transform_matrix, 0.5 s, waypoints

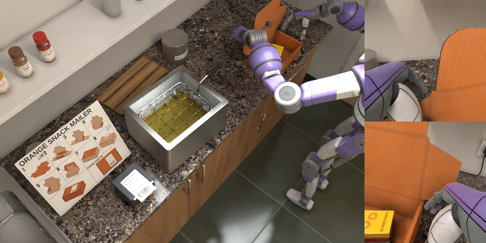R 463 -116 1006, 5 42 -90, 100 -4 3, 88, tips 15 -5 125, 21 98 126, 4 99 125, -13 99 122. L 574 120 1071, 2 -60 -80, -100 -3 0, 58, tips 15 -11 124, 21 -84 125, 4 -84 125, -12 -84 121. Base. Camera -24 1239 2234, 37 -41 -83, -75 -66 -1
right matrix: 0.023 0.999 0.047 0.463 0.905 -0.041 0.423 -0.116 0.425 0.033 -0.905 1.006; gripper: 0.088; thumb: 0.015 -0.005 0.125; index: 0.021 0.098 0.126; middle: 0.004 0.099 0.125; ring: -0.013 0.099 0.122
left matrix: 0.021 -1.000 0.016 0.574 -0.800 -0.026 -0.600 0.120 0.600 0.000 -0.800 1.071; gripper: 0.058; thumb: 0.015 -0.011 0.124; index: 0.021 -0.084 0.125; middle: 0.004 -0.084 0.125; ring: -0.012 -0.084 0.121
base: 0.000 0.000 0.000

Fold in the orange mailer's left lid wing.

right matrix: 0.008 1.000 0.008 0.466 0.992 -0.009 0.129 -0.069 0.129 0.007 -0.992 1.023; gripper: 0.089; thumb: 0.015 -0.006 0.125; index: 0.020 0.098 0.126
left matrix: 0.021 -1.000 0.017 0.531 -0.799 -0.027 -0.601 0.168 0.601 -0.001 -0.799 1.059; gripper: 0.088; thumb: 0.015 0.005 0.124; index: 0.021 -0.098 0.125; middle: 0.004 -0.099 0.125; ring: -0.012 -0.098 0.121
